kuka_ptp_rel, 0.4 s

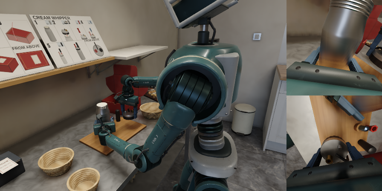R joints 39 45 -48 109 -122 101 -30, 416 -232 102, 0 0 -100, 98 -21 0, 74. L joints 24 -8 -32 58 -80 26 -96, 548 -156 81, 52 -85 -9, -85 -52 1, 78. Torso joints 478. Base. Camera 25 696 598, 29 -89 -35, -95 -30 -3

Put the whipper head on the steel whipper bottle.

R: PTP_REL {A1 19.80, A2 2.89, A3 -9.18, A4 1.07, A5 15.28, A6 3.19, A7 -0.65}
R: GRIP(68.6)
L: PTP_REL {A1 -0.02, A2 -0.12, A3 0.18, A4 -0.27, A5 0.21, A6 0.13, A7 -0.44}
L: GRIP(63.6)
SET_torso({t1 1.0})
